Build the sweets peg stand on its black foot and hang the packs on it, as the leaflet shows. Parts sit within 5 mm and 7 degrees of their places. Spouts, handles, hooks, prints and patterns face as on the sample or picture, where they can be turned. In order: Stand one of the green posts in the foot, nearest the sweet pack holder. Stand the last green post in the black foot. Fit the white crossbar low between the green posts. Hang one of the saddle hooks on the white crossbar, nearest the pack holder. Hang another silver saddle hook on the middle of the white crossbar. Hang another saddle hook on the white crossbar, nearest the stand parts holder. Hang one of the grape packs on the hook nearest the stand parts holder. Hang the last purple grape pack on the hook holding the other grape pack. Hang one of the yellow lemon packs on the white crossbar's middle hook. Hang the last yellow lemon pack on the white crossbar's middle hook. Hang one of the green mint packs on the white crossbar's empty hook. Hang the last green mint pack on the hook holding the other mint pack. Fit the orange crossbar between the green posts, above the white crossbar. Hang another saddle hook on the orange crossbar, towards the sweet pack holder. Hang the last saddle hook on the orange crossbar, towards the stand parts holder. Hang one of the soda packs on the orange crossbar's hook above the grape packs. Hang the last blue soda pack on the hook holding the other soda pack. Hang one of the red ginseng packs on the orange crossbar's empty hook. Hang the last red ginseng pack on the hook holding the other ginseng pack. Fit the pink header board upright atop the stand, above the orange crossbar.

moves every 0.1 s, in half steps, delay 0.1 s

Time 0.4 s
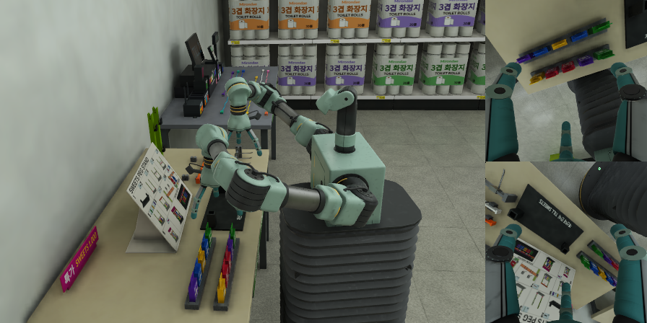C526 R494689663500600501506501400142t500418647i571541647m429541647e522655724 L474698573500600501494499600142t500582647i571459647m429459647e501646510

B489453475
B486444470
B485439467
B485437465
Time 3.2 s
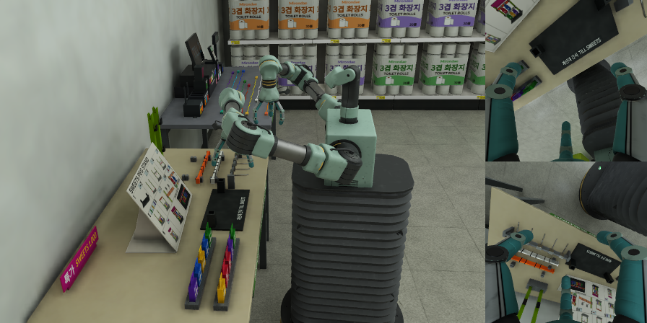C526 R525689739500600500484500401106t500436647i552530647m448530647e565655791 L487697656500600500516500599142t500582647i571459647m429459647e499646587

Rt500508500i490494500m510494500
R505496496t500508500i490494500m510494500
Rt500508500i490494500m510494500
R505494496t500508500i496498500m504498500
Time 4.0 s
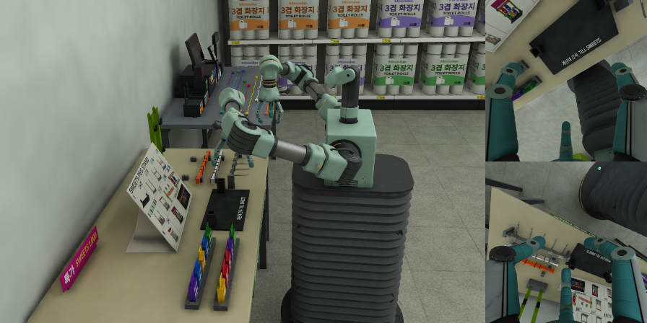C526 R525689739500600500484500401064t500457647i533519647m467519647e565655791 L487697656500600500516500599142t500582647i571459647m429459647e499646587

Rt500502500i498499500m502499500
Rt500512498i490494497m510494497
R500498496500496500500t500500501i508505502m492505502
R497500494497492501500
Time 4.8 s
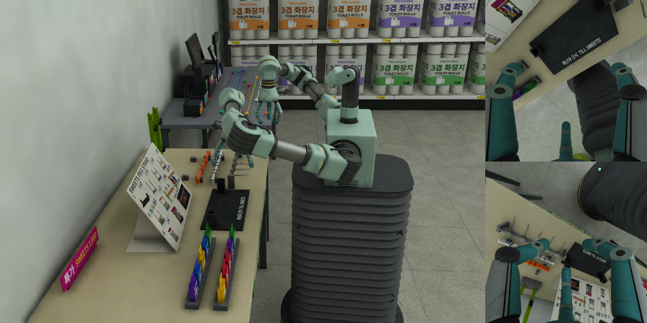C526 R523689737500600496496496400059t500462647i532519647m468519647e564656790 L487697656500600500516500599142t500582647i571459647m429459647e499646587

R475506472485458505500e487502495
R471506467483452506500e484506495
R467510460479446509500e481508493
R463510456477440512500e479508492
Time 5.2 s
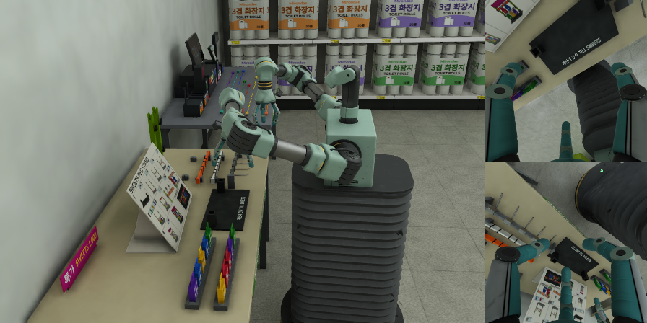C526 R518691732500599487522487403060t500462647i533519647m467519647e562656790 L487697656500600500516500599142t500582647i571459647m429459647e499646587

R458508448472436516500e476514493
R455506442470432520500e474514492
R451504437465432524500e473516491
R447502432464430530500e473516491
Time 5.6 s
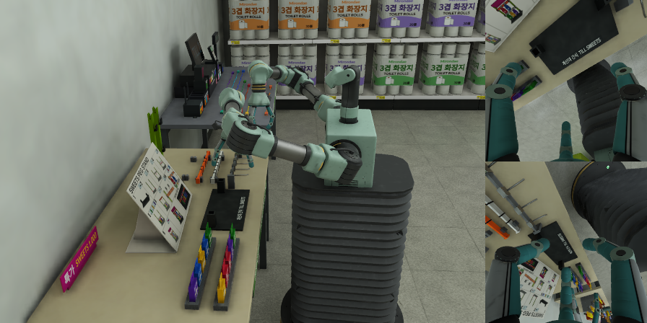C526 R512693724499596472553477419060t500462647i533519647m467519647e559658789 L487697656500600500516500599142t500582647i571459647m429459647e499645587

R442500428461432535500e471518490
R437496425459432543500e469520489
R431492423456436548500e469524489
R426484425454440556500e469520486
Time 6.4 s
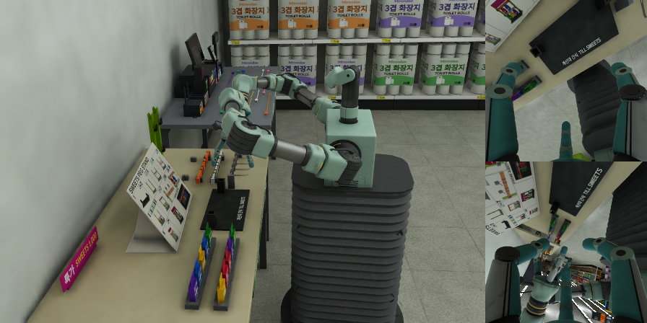C526 R486688698487564424599506487060t500462647i533519647m467519647e548664784 L487697656500600500516500599142t500582647i571459647m429459647e499645587

R387468460464486586500e466530483
R379472474471496587500e470536485
R377476489480506587500e467530481
R380482500490512589500e471534483
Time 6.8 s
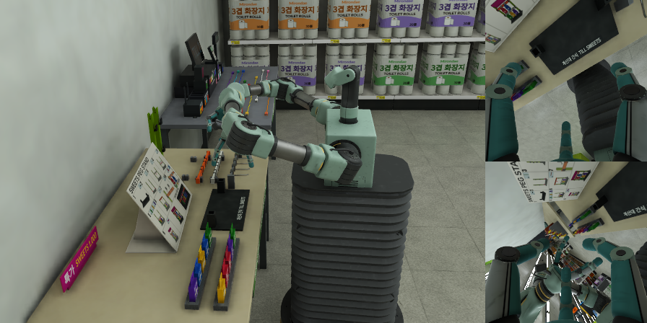C526 R469684692470540413589544489060t500462647i533519647m467519647e545668782 L487697656500600500516500599142t500582647i571459647m429459647e499646587

R386490510503518587500e470526480
R394496520515522587500e473528482
R401504524525526581500e473520480
R410510529533528579500e474522481
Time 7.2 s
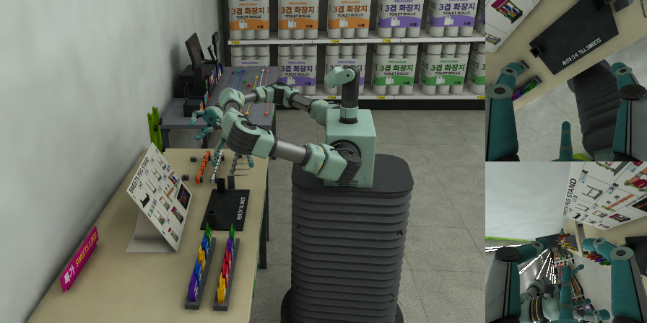C526 R448682694447520417556581483060t500462647i533519647m467519647e540672780 L487697656500600500516500599142t500582647i571459647m429459647e499645587

R415514532540530574500e472516477
R421518537548532569500e475516479
R425522542554534563500
R430524545559534557500
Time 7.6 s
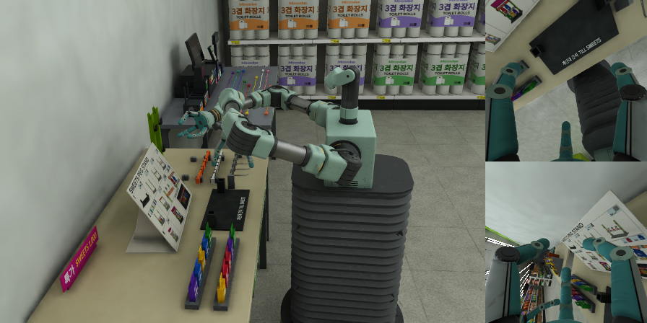C526 R433685699428510431516599498060t500462647i533519647m467519647e537675777 L487697656500600500516500599142t500582647i571459647m429459647e499646587

R437528549562534552500e475518479
R443532550564534546500e477520480
R448534553565536540500e478520478
R454536556566536534500e477518480
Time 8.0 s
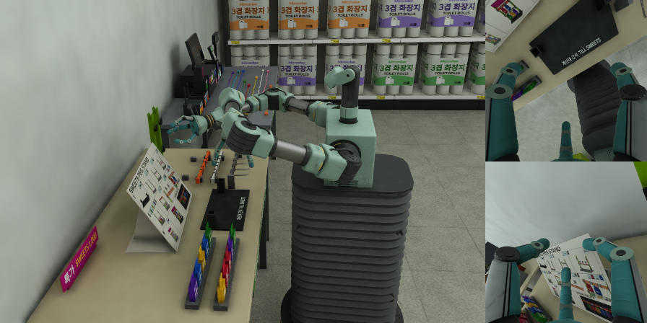C526 R420690710412506452487592536060t500462647i533519647m467519647e533677773 L487697656500600500516500599142t500582647i571459647m429459647e499645587

R459540555569534528500e480520479
R465534556568534523500e480512479 Le498498503
R472534553568532518500e483516481
R477536552565530512500e480516482
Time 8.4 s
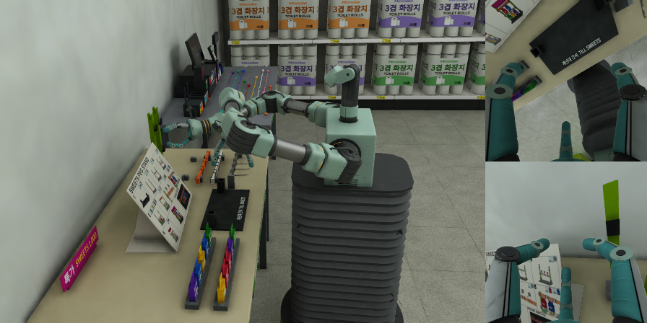C526 R413697720404507473485569571060t500462647i533519647m467519647e530680770 L487697656500600500516500599142t500582647i571459647m429459647e499645587

R481530549562528508500e483512481
R486530545560526504500e483510481
R489528542556524502500e487512483
R494526538553520500500e486508485
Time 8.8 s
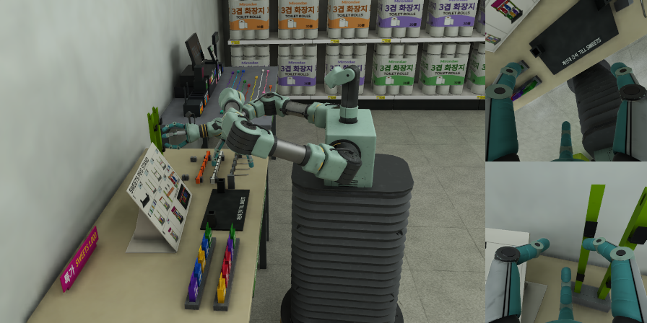C526 R410703728401509490495540592060t500462647i533519647m467519647e528682768 L487697656500600500516500599142t500582647i571459647m429459647e499645587

R496522535547518499500e487508486
R498518531542516499500e488508484
R500516528538514499500e487506486
R500512523532512497500e487506486
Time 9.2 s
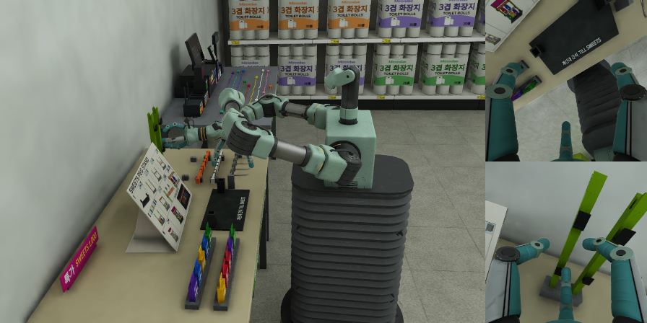C526 R409707734400510502504515599060t500462647i533519647m467519647e527682767 L487697656500600500516500599142t500582647i571459647m429459647e499645587

R502514517525510496500e489508487
R502508513520508498500e493512492
R502504508513506498500
R504502505510504499500
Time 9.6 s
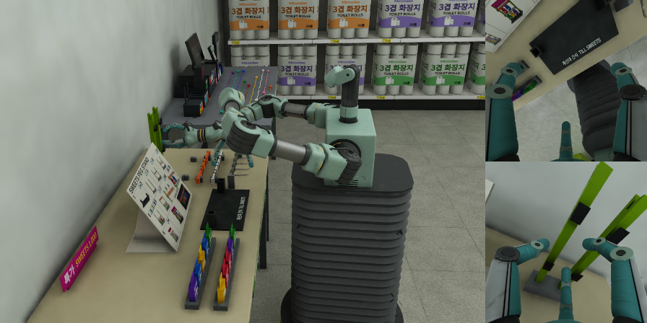C526 R408709737401510508509503600060t500462647i533519647m467519647e526683766 L487697656500600500516500599142t500582647i571459647m429459647e499645587

hold
R503494499
hold
hold
hold
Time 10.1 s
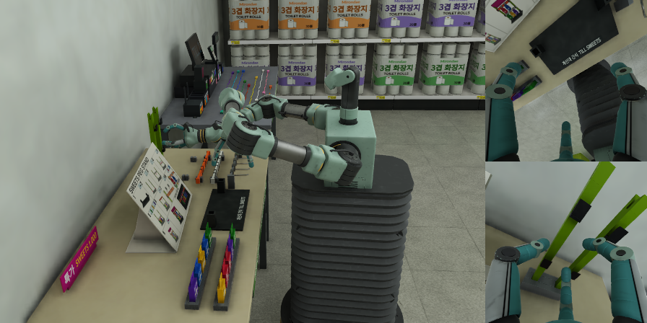C526 R409709738401511510510500600060t500462647i533519647m467519647e526683766 L487697656500600500516500599142t500582647i571459647m429459647e499646587

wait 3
R494498499
R482498499
R466500499
R454502499497500501500
R452502500
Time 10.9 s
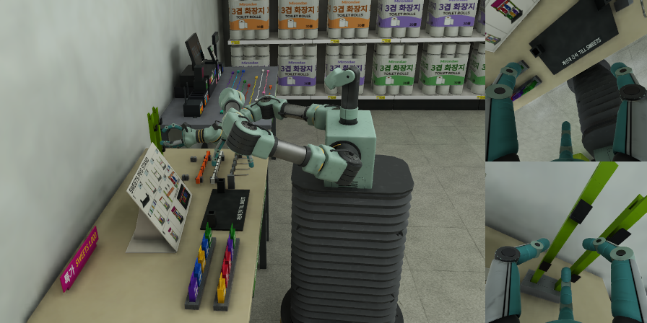C526 R406710738401510510510500600060t500462647i533519647m467519647e525684764 L487697656500600500516500599142t500582647i571459647m429459647e499646587

R455502502
R464500502
R473498503
R484496500
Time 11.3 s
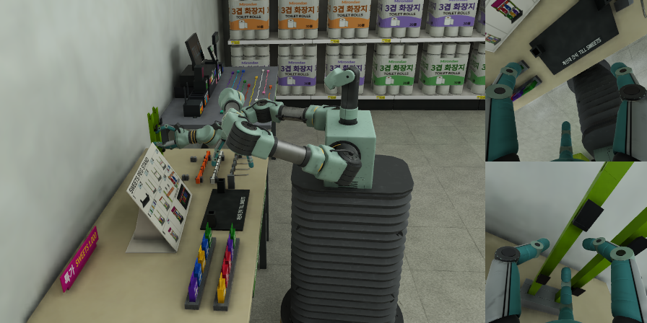C526 R398711738401510510510501600060t500462647i533519647m467519647e520685757 L487697656500600500516500599142t500582647i571459647m429459647e499646587

hold
hold
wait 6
Rt500505500i496498500m504498500 Lt500492500i493504500m507504500
Lt500488500i489506500m511506500
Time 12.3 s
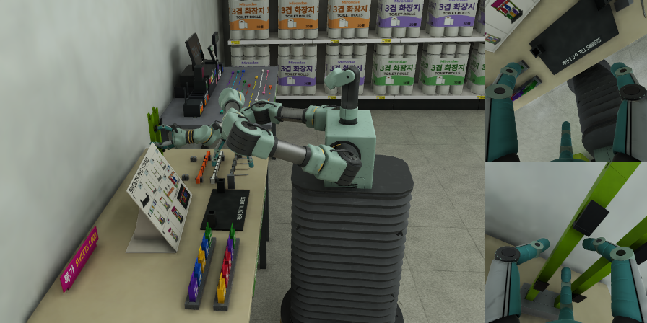C526 R395711738401510510510501600060t500462647i533519647m467519647e519686754 L487697656500600500516500599142t500582647i571459647m429459647e499646587

Rt500505500i496498500m504498500 Lt500489500i490506500m510506500
Rt500505500i496498500m504498500 Lt500491500i491505500m509505500
Rt500505500i496498500m504498500 Lt500494500i490506500m510506500
Rt500505500i496497500m504497500 Lt500495500i490506500m510506500
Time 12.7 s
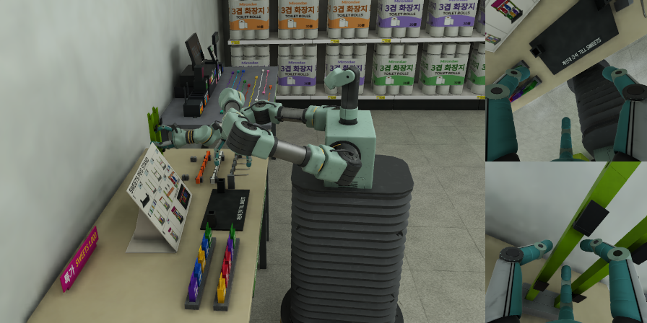C526 R395711738401510510510501600048t500469647i528516646m472516646e519686754 L487697656500600500516500599118t500567647i558467647m442467647e499646587

Rt500505500i496497500m504497500 Lt500495500i491506500m509505500
Rt500505500i496497500m504497500 Lt500493500i490506500m510506500
Rt500505500i496498500m504498500 Lt500492500i490506500m510506500
Rt500505500i496498500m504498500 Lt500492500i490505500m510506500
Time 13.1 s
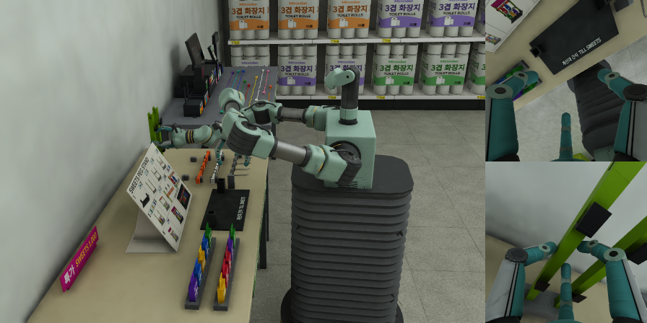C526 R395711738401510510510501600036t500475647i523513646m477513646e519686754 L487697656500600500516500599095t500560647i546474647m454474647e499646587

Rt500505500i496498500m504498500 Lt500492500i490506500m510506500
Rt500501500i496497500m504498500 Lt500491500i489506500m510506500
Ri496497500m504497500 Lt500491500i489506500m511506500
Ri495497500m499500500 Lt500489500i489506500m511506500
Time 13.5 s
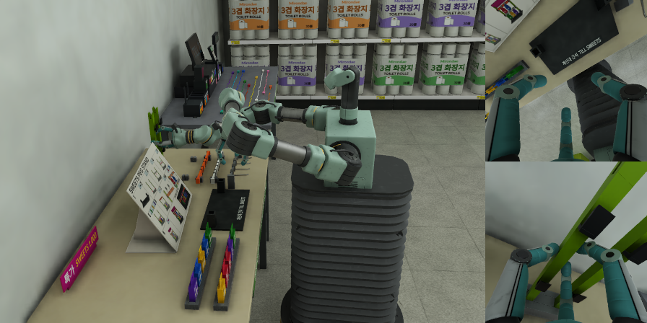C526 R395711738401510510510501600029t500478647i520512647m481512647e519686754 L487697656500600500516500599069t500549647i534481647m466480647e499646587

Ri495497500 Lt500488500i489506500m511506500
Ri495496500 Lt500488500i489507500m511507500
Rt500501499i494496499 Lt500487500i489507500m511507500
Ri494495499 Lt500487499i494503499m506503499
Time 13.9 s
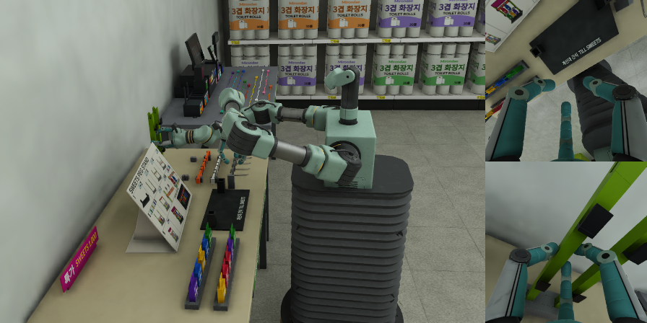C526 R395711738401510510510501600028t500477647i516510648m480512647e519686754 L487697656500600500516500599044t500537647i523487647m477487647e499646587

Ri494495499 Lt500487499i494503499m506503499
Ri494495499 Lt500487500
Rt500501500i494495499 Lt500495498i490506496m510506496
Ri494494499 Lt500498500i499501500m501501500
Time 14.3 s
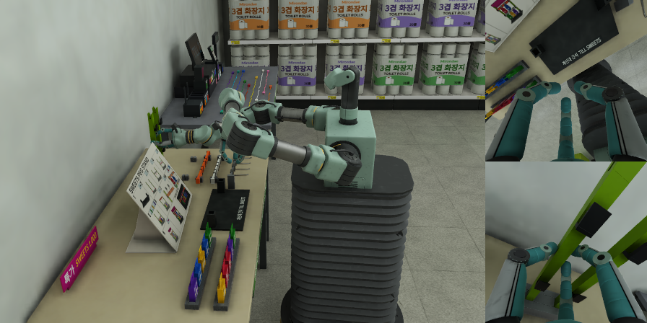C526 R395711738401510510510501600025t500475647i511508648m480512647e519686754 L487697656500600500516500599019t500519647i514492646m485491646e499646587

Ri493494499 Lt500495498i495503498m505503498
Rt500514495i486490490m514492494 Lt500486495i487508492m513508492
Rt500525488i475483478m527485484 Lt500499501i502499501m499499501
Rt500533481i469478467m533481475 Lt500497499i495503498m505503498
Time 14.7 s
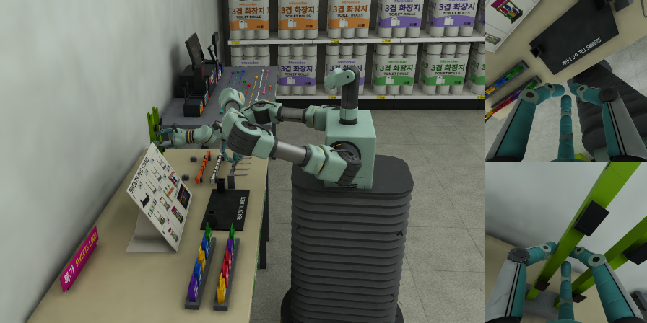C526 R395711738401510510510501600016t500476647i503507647m486508644e519686754 L487697656500600500516500599000t500511643i506497642m494497642e499646587

Rt500530482i474478471m524485481 Lt500505503i507495504m493495504
Rt500531482i474477472m525484480
R503492499t500530483 L500500488
R503480499 L495506469503500499500
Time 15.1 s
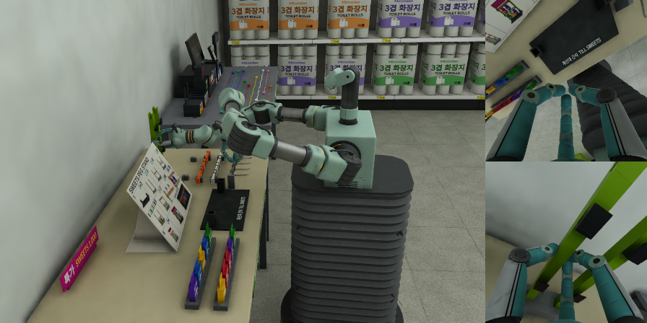C526 R395710738401510510510501600012t500478646i501507645m491508642e519686754 L487697656500600500516500599012t500515646i512494646m488493646e499646587

R504464498 L491512448507500500500
R504442498 L485516434510500499500
R505430496 L481520417510498499500
R506420497e498434492 L475526400513498498500
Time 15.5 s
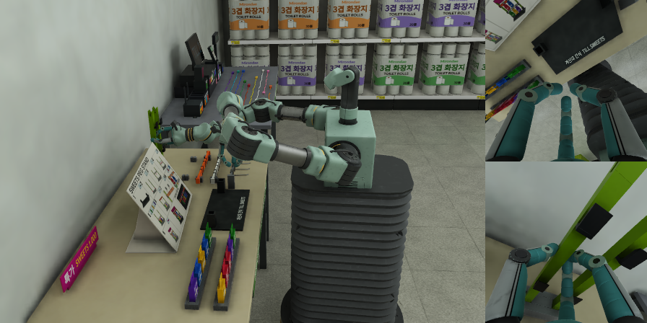C526 R395705739401510510510501600012t500478646i501507645m491508642e519680755 L485699648501600503516496599015t500516646i513493646m487493646e500649576

R522428490 L471532382513498498500
R548444481498500499500 L468534371514498499500
R576460468496500495500i475475473 L468536368514498499500
R601470457494500494500 L468536368515498497500
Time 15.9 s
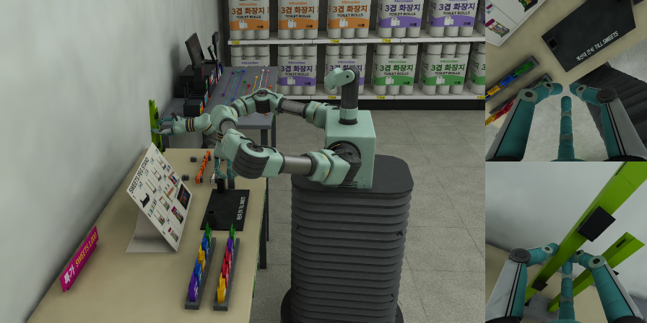C526 R399695737401511510510501600012t500478646i500508644m490508642e523670759 L480705629501599511514489598015t500516646i513493646m487493646e507657556

R613470445494500494500 L467534370515498497500
R617472433494500494500 L467534370515498497500
R613472424494500494500 L465536369514498499500
R606476413492498493500 L466536367514498499500
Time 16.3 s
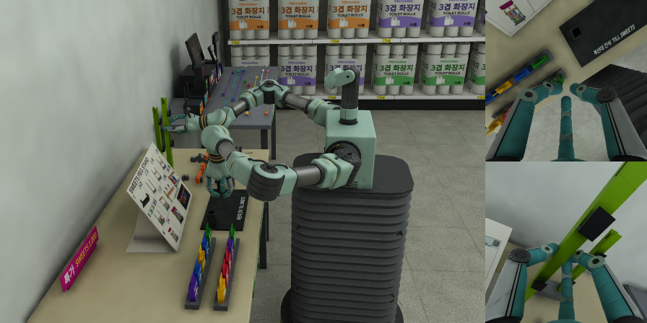C526 R417690728401514509510504599012t500478646i500507645m490507643e529663766 L474711608503598521513479597015t500516646i513493646m487492646e518665539

R597480404492500493500 L466536367515498497500
R587484393492500493500i476475473 L467534370515498497500
R577486383494500494500 L467536370515498497500
R567492379494500494500e460490442 L467536370514498499500
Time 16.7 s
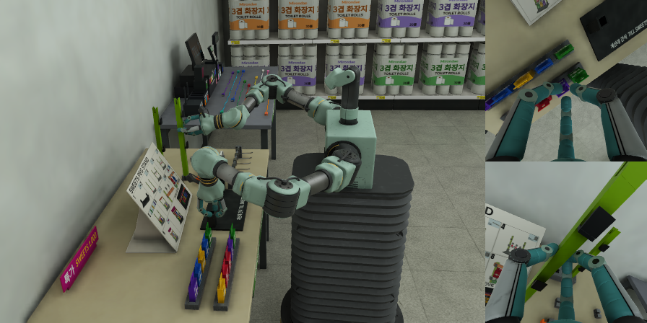C526 R434688712402519508510508599012t500478646i500507645m490507643e528658763 L469717586504595530512470595015t500516646i513493646m487492646e527671530

R560498375492500493500e451500428 L467534370514498499500
R554504374492500493500i477474473 L467534370514498499500
R549508371492500493500 L467534373514498499500
R544512371492500493500 L466534374514498499500
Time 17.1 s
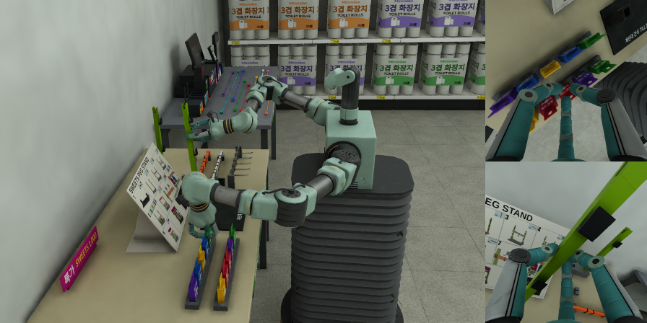C526 R443688691403523507510511599012t500478646i500507645m490507643e521657750 L463724564505592538510461592015t500516646i513493646m487492646e530675528

R543514370491500495500 L469532385514498499500
R542518372492500493500 L475526403512498500500
R539520377494500494500 L481520420509500501500
R537518388494498494500 L485516434507500500500
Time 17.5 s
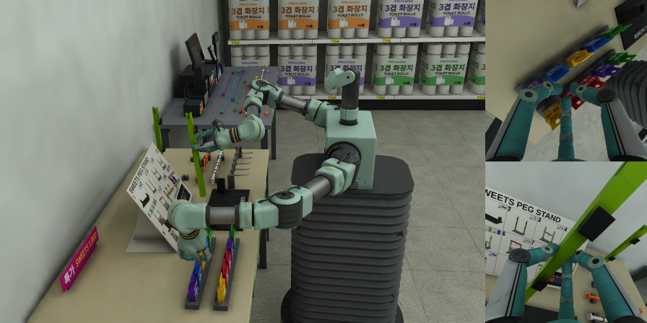C526 R450690672404526506510514598012t500478646i500507645m490507643e515657736 L458729547505589545508454589015t500516646i513493646m487492646e526676530

R531516410495498497500 L490510450504500500500
R523512437495500497500t499531482i478473473 L494504471
R515506462497500498500
hold
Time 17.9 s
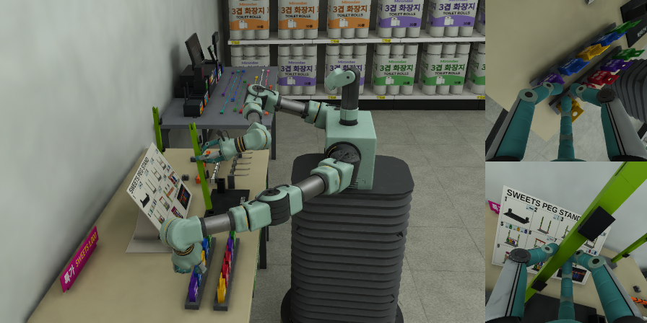C526 R455694655404529505510517598012t500478646i500507645m490507643e511657720 L456731537505587549508451587015t500516646i513493646m487492646e518678537

hold
hold
hold
hold
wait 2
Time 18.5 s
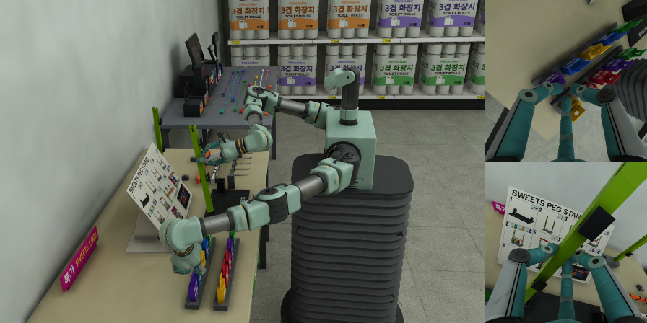C526 R455694653405530505510517598012t500478646i500507645m490507642e511658718 L455731536505587548508451587015t500516646i513493646m487492646e517678538

R504498505t499531482i479472474
R503498506
hold
hold
hold
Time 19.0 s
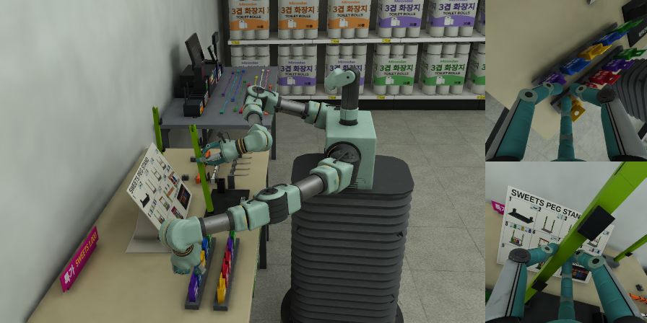C526 R455695654405530505510517598012t500478646i500507645m490507642e511658719 L455731536505587548508451587015t500516646i513493646m487492646e517678538

R504498500
R506500497503496499500
R508504493507494500500
R507506495
R504508500504496500500
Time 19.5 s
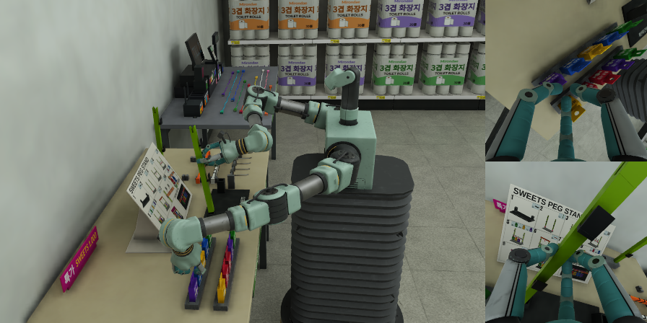C526 R456695653405530503508514599012t500478646i500507645m490507642e511658718 L455731536505587548508451587015t500516646i513493646m487492646e517678538

R499506506
R496504511t499531482i480471475
R494502515
R495500513
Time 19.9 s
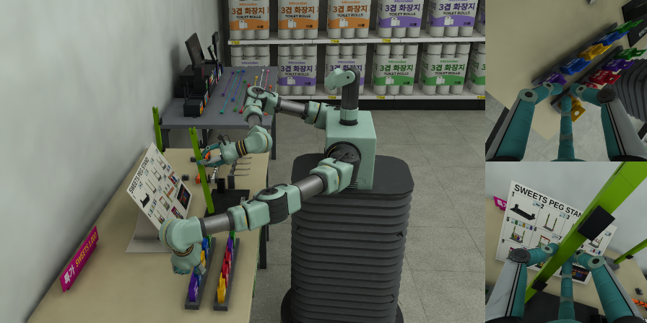C526 R455697654405530503507514599011t500478646i500507645m491507642e511659720 L455731536505587548508451587015t500516646i513493646m487492646e517678538

R500498504502500504500
R507496495506500506500
R514496487509498508500
R520496481511498509500t499531481i481471475
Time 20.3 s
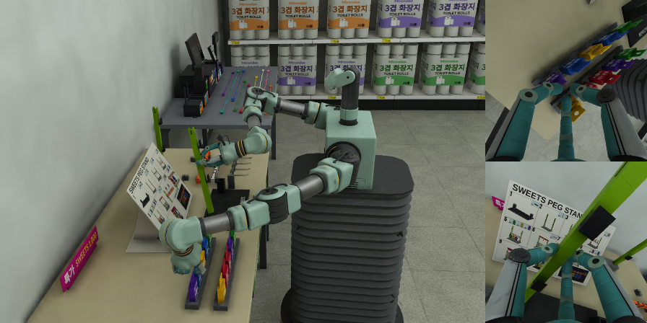C526 R455697654404528503507512599011t500478646i500507645m491507642e511659719 L455731536505587548508451587015t500516646i513493646m487492646e517678538

R521496480513498510500
R522498478513498510500
R522498478513500510500
R522498478511500509500
